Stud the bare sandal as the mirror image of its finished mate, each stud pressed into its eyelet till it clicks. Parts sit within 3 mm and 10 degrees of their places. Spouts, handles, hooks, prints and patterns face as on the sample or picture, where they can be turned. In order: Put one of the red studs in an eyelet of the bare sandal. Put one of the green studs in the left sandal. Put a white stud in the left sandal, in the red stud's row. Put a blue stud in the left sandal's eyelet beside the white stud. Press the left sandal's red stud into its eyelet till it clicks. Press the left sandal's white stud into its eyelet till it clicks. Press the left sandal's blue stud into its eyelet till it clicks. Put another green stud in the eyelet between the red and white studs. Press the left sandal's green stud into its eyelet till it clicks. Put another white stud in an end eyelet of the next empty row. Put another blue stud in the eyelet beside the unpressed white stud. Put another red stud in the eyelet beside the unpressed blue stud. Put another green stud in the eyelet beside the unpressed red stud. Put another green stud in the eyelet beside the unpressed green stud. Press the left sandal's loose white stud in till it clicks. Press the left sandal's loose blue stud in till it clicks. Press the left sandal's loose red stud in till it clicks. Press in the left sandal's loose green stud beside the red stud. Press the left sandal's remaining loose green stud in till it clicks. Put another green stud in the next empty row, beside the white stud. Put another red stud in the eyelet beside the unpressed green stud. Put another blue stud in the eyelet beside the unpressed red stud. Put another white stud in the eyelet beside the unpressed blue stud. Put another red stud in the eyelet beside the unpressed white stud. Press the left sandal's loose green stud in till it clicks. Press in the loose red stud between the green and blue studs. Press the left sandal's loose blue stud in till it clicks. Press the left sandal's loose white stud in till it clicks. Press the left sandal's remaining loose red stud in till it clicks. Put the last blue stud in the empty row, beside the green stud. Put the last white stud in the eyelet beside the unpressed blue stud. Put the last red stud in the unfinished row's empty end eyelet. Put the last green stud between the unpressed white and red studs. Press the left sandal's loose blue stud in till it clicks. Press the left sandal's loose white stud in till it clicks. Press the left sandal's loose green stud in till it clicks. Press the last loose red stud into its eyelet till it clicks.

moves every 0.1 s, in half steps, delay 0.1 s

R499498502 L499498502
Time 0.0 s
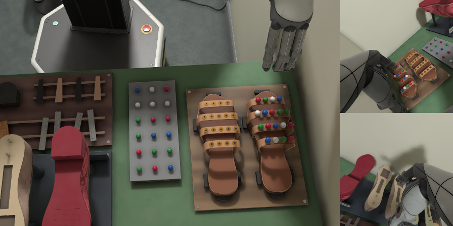C569 R423638308500600500491500400104t509490633i525612635m507613635r489613631e341598355 L548663351500600500509500600104t509510633i525388635m506387635r489387631e553671440

B499495500
B495483500
B490468500
B487457500
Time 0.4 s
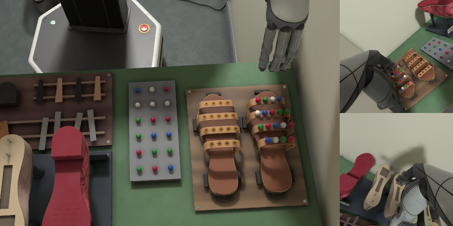C569 R420639309499600501492501400104t509490633i525612635m507613635r489613631e338598356 L545664352499600501509499600104t509510633i525388635m506387635r489387631e550671441

B487455500
R495498504 B489462500
B493476500
hold
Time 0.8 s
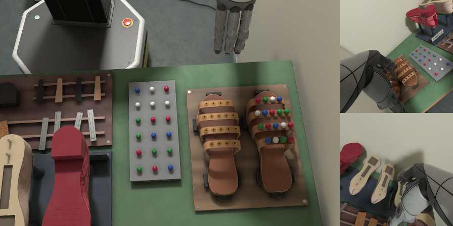C569 R399638317501600500491500400104t509490633i525612635m507613635r489613631e320598363 L525661360501600500509500600104t509510633i525388635m506387635r489387631e533671448

hold
hold
hold
hold
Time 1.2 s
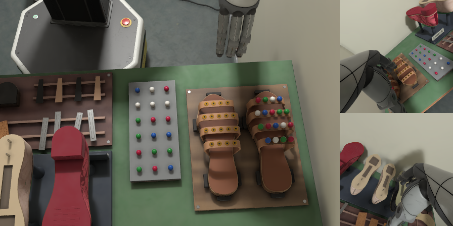C569 R403638316499600500492500400104t509490633i525612635m507613635r489613631e319598363 L527664359499600500509500600104t509510633i525388635m506387635r489387631e531671449

hold
hold
hold
hold
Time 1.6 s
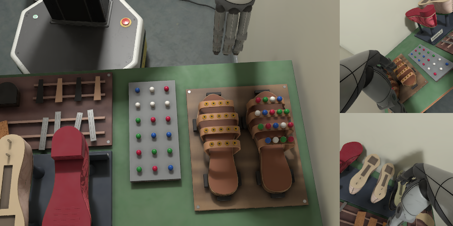C569 R401638317500600500491500400104t509490633i525612635m507613635r489613631e318598363 L526663360500600500509500600104t509510633i525388635m506387635r489387631e531671449

hold
hold
Li498500500m499513500r500505501
Li495500500m499542489r499529498
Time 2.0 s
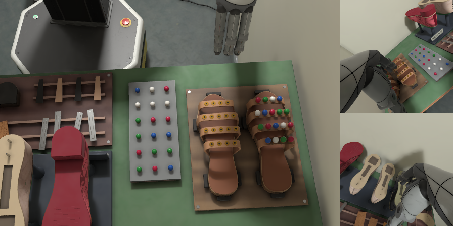C569 R401638317500600500491500400104t509490633i525612635m507613635r489613631e319598363 L526663360500600500509500600104t509510633i525388635m506388635r489387631e531671449

Li493500500m499560463r499563474
Li494500500m501550448r501563447
Li496500500m501524457r504536447
Lm501506479r503510468
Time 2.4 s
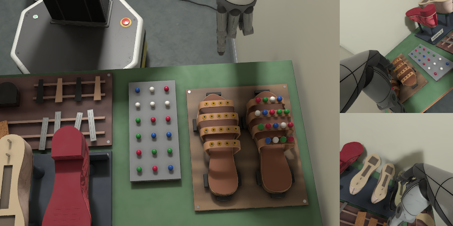C569 R401638316500600500491500400104t509490633i525612635m507613635r489613631e319598363 L526663360500600500509500600074t509510633i518388635m506451593r490454595e531671449

Lm501501494r499501487
Lr500500494
L496500499t501495501i500503501m500500499
L492504494t501492501i500506501e504494501
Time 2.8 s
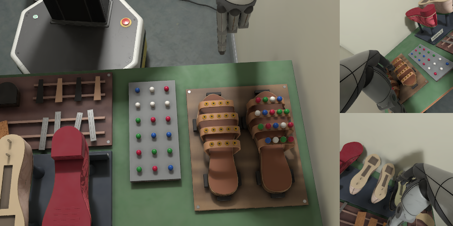C569 R401638316500600500491500400104t509490633i525612635m507613635r489613631e319598363 L526663360500600500509500600073t509510633i516390635m507453581r489457572e531671449

L486510487t502490500i500509500e512488505
L480516481t502490500i500510500e511488503
L474520476498502501500t502490499i500509499
L473522472t502490496i500510496
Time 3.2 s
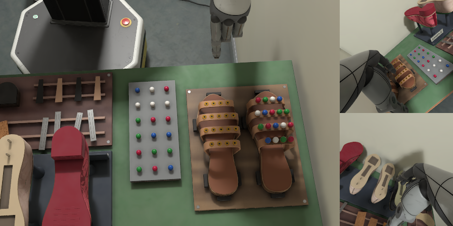C569 R401638317500600500491500400104t509490633i525612635m507613635r489613631e319598363 L523666356500600501509499600055t511498634i517401636m507453580r489456571e533669450

L470526469498502501500t502489493i499511493
L470528469498504501500t503490490i500510490
L473528470496504499500t502490492i500510492
L473528472t502490495i501509495
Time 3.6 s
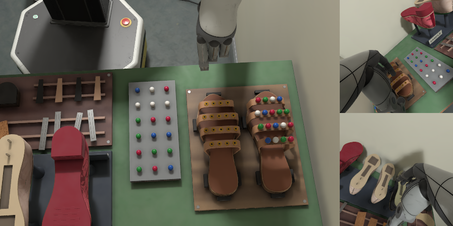C569 R401638316500600500491500400104t509490633i525612635m507613635r489613631e319598363 L517672349499600500511501599034t514484625i516415627m507453580r489456571e530671446

L471528473496504501500t502492498i501510498
L471530473i501509499
L473532472496504499500t501497500i501507500
L473532472496504499500t500497500i500505500
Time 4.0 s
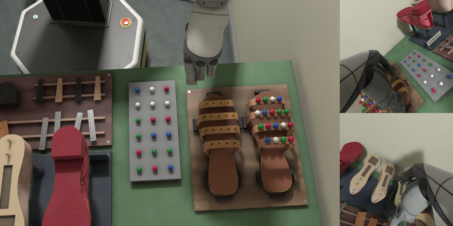C569 R401638316500600500491500400104t509490633i525612635m507613635r489613631e319598363 L512679342499600498513502599019t515475622i517427624m507453580r489456571e526675442

L474532474t501496500i501505500
L476532476498504501500t501496500
L476536476496504501500t501495500
L476536476496504499500t501495500i500501500
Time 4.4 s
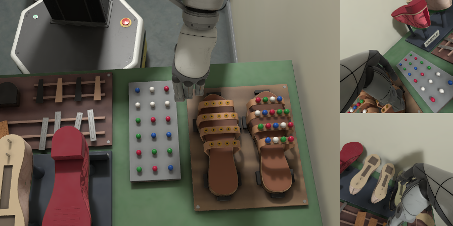C569 R401638316500600500491500400104t509490633i525612635m507613635r489613631e319598363 L507687336499600496516504599012t516471622i519432624m507453580r489456571e523678439

L479538477t500499500i500502500
L480540481498502501500t500493498i501509497m500500498r500500498
L480540483496504501500t500498500i499500500m500499500r500501500
L483542484i499498500m500500501
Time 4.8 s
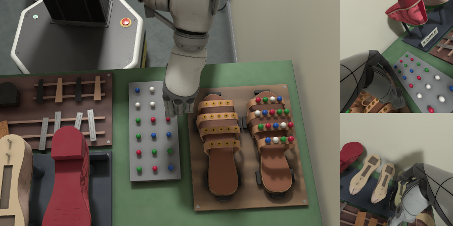C569 R401638316500600500491500400104t509490633i525612635m507613635r489613631e319598363 L502696331499600495519506598005t517466621i519436622m507453579r489456570e518681438

L486540487498502499500r500500501
L489530491
L493520496498502501500
L496510499
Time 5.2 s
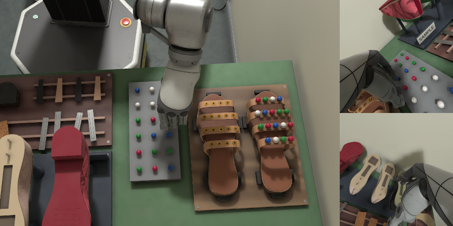C569 R401638316500600500491500400104t509490633i525612635m507613635r489613631e319598363 L500704328499600493520507598007t517466622i518432623m507453581r489457571e514684437

L498504501
Le492506494
hold
hold
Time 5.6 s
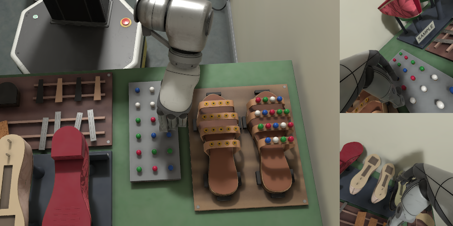C569 R401638317500600500491500400104t509490633i525612635m507613635r489613631e319598363 L500705328498600493521507598007t517466622i518432623m507453581r489456571e513685438

hold
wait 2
L497494503
hold
hold
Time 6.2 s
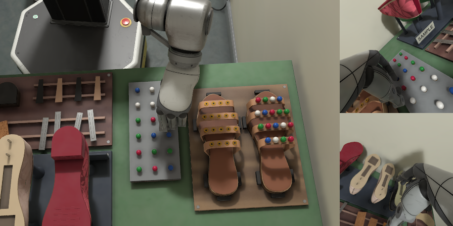C569 R401638316500600500491500400104t509490633i525612635m507613635r489613631e319598363 L499705328498600493521507598007t517466622i518432623m507453581r489456571e513685438

hold
L495512504
L489524505t500499500i500501500
L491524505t501495500i501504500
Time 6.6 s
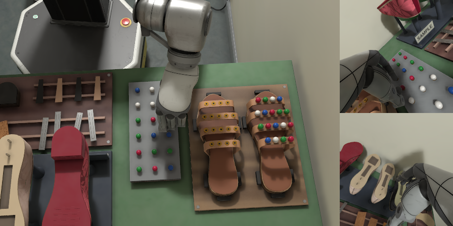C569 R401638316500600500491500400104t509490633i525612635m507613635r489613631e319598363 L499707328498600493521507598007t517466622i518432623m507453581r489456571e513686438

L495516504
Lt501495500i501504500
L499502502t501495500i500504500
Lt501495500i500504500
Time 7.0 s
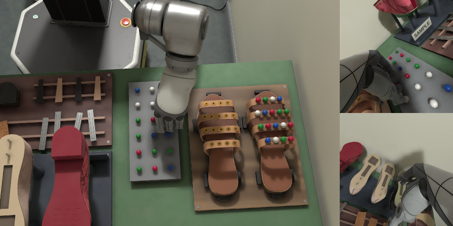C569 R401638316500600500491500400104t509490633i525612635m507613635r489613631e319598363 L498710328498600493521507598000t518460622i519436624m507453581r489456571e511687439

Lt501495500i500505500
Lt500499500i500501500
Lt500496498i500503498m500500498r500500499
L500496500t501495497i501504497m500500496r500500497
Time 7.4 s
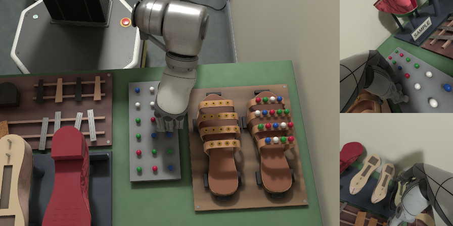C569 R401638317500600500491500400104t509490633i525612635m507613635r489613631e319598363 L498710328498600493521507598000t518459623i519438624m507453580r489456571e511687439

L499488502
L499476502t501495498m500500496r500500497
L505466503m500500497r500500497
L514460504i500504499m500500497r500500497
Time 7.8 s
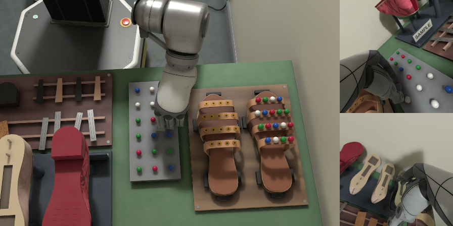C569 R401638316500600500491500400104t509490633i525612635m507613635r489613631e319598363 L498707328498600493521507598000t518459622i519438624m507453576r489456568e512686439

L534460509m500499498r500499498
L553458512r500499498
L569462515r500499499
L580466518
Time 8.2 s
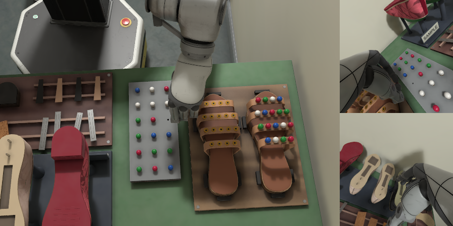C569 R401638316500600500491500400104t509490633i525612635m507613635r489613631e319598363 L507699330499600493521507598000t518459622i519438624m507452573r489455565e518682439

L585474519t500496499
L584482517e529474513
L568490514
L549498511r500500501
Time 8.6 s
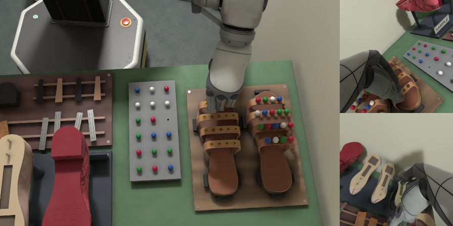C569 R401638317500600500491500400104t509490633i525612635m507613635r489613631e319598363 L525694333498600493521507598000t518459623i519438624m507452573r489455564e526675443

L529500508
L512500505
hold
hold
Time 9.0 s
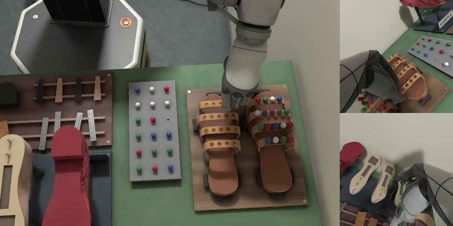C569 R401638316500600500491500400104t509490633i525612635m507613635r489613631e319598363 L531695334498600493521507598000t518459623i519438624m507452573r489455565e528673444

hold
L499508502
L501518502
L501516502
L499510502
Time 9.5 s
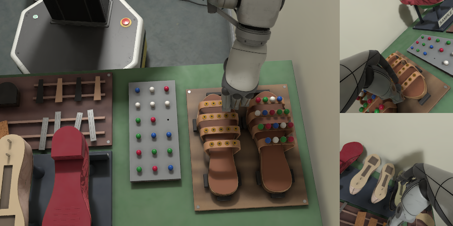C569 R401638316500600500491500400104t509490633i525612635m507613635r489613631e319598363 L531697334498600493521507598000t518459623i519438624m507452573r489455565e528674445

L497506503
L497504503
hold
hold
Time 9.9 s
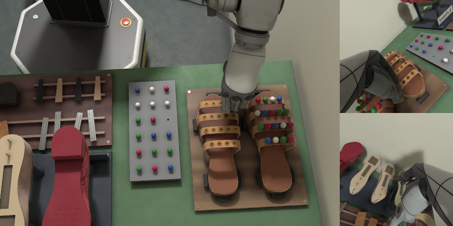C569 R401638316500600500491500400104t509490633i525612635m507613635r489613631e319598363 L531699334498600493521507598000t518459623i519438624m507452573r489455565e527675445

hold
Lt500498499i500502499
L499498502t500499500i500500501
Lt500501500i500499500
hold
Lt500502500i500498500
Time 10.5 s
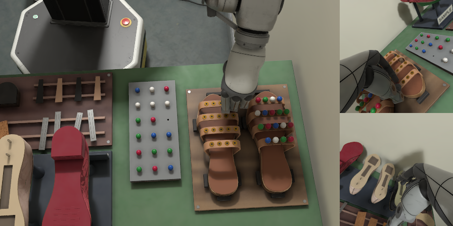C569 R401638316500600500491500400104t509490633i525612635m507613635r489613631e319598363 L531699334498600493521507598000t518459623i519438625m507452573r489455565e527675445

Li500498500
L498494501t499504500i499497500m500500502r500501502
L498486501t499506499i499495499r500501504
L493478496i499497499m500499504r500501505
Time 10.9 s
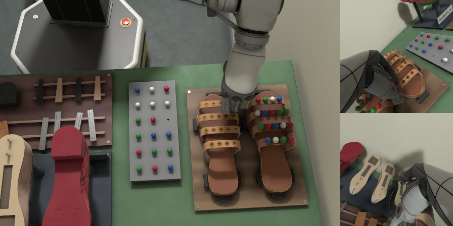C569 R401638316500600500491500400104t509490633i525612635m507613635r489613631e319598363 L531699334498600493521507598001t518461623i519435624m507452573r489456566e527675445

L480474487m500500502
L461476472t500501500m500500502r500500502
L444482456m500500502
L428490444m500500502
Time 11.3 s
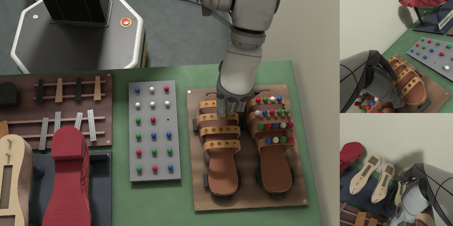C569 R401638317500600500491500400104t509490633i525612635m507613635r489613631e319598363 L527695331499600493521507598008t517466622i518432624m507452577r489456571e527674441

L420500438m500500502
L419512436m500500502
L422528439
L434538450m500500501e446524451
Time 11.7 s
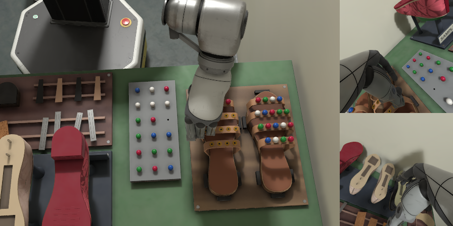C569 R401638316500600500491500400104t509490633i525612635m507613635r489613631e319598363 L511696317499600493521507598008t517466622i518432624m507452579r489456571e521677427

L453540468
L472532483
L490518495
L496506499
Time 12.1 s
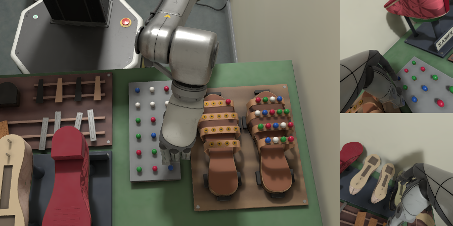C569 R401638316500600500491500400104t509490633i525612635m507613635r489613631e319598363 L501704309499600493521507598008t517466622i518432624m507453580r489456571e512681420

L499500502
L499498502
hold
hold
L495510504
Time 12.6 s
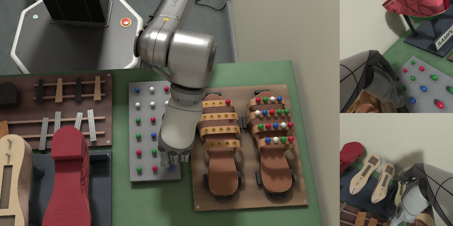C569 R401638316500600500491500400104t509490633i525612635m507613635r489613631e319598363 L500705309499600493521507598008t517466622i518432624m507453580r489456571e511681420

L489522505t500499500i500502500
L491524505t501495500i501505500
L497516503
L498508501t501495500i501505500
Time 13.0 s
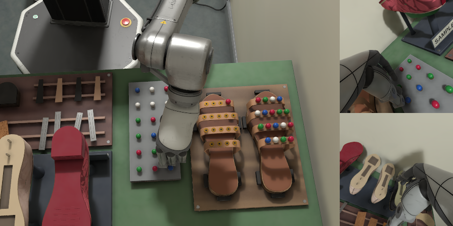C569 R401638316500600500491500400104t509490633i525612635m507613635r489613631e319598363 L499709309499600493521507598006t517465622i518434624m507453580r489456571e510683421

Lt501495500i500505500
Lt501495500i500505500
Lt500501500i500505500
Lt500497499i500502499
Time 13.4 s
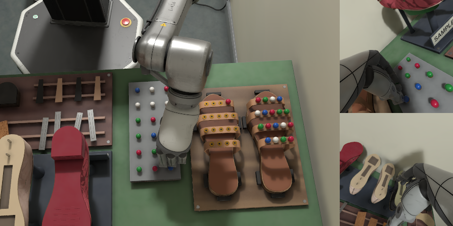C569 R401638316500600500491500400104t509490633i525612635m507613635r489613631e319598363 L499710309498600493521507598000t518460623i519439624m507453580r489456571e510683422

L499498502t500495498i501504497m500500497r500500497
L499496502t500495498i500501498
L499488502t501495499i501503499m500500496r500500497
L499476502m500500497r500500497
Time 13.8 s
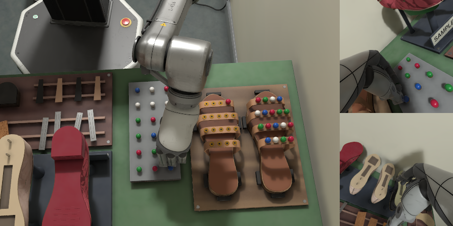C569 R401638316500600500491500400104t509490633i525612635m507613635r489613631e319598363 L499710309498600493521507598000t518460623i519439624m507452578r489456569e510683422

L502462506m500500497r500499498
L510454512
L526446526
L543446542
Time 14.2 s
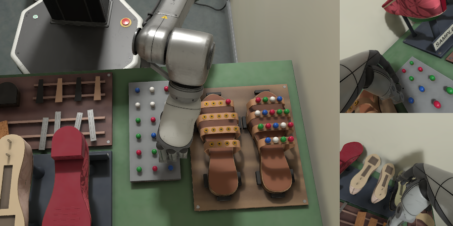C569 R401638316500600500491500400104t509490633i525612635m507613635r489613631e319598363 L500703310499600493521507598000t518459623i520439624m507452574r489456566e512681421

L560452556
L571464567
L574478570
L574492568e530488560
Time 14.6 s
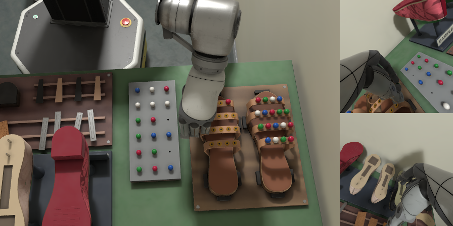C569 R401638317500600500491500400104t509490633i525612635m507613635r489613631e319598363 L513694321499600492521508598000t518459623i520439624m507452574r489455566e522677431

L560502556
L543510542
L524508524
L509504510
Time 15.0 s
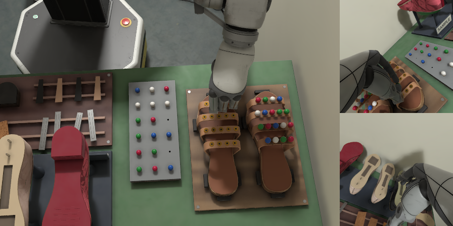C569 R401638317500600500491500400104t509490633i525612635m507613635r489613631e319598363 L526694333498600493521508597000t518459623i520439624m507452574r489455566e527675443

hold
hold
hold
L501508502
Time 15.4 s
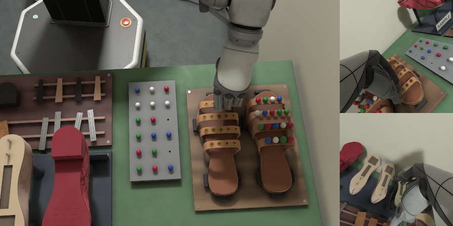C569 R401638316500600500491500400104t509490633i525612635m507613635r489613631e319598363 L527695334498600493521507598000t518459623i520439624m507452574r489455566e527674444

L501516504
L501516502
L498510501
L498506501
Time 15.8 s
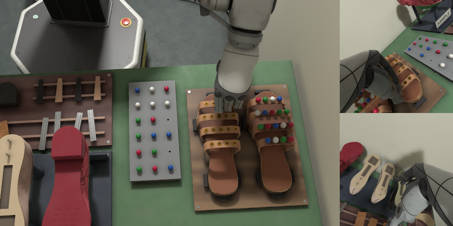C569 R401638316500600500491500400104t509490633i525612635m507613635r489613631e319598363 L528698334498600493521507598000t518459623i520439624m507452574r489455566e526675444

L499504502
hold
hold
hold
